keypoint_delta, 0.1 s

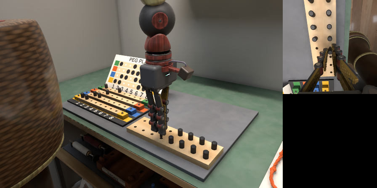R 35 315 518, 0 100 0, -67 0 -74, 11. Camera 386, -2 39 92, 100 6 0

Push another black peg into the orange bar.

R485480524492501492507501508
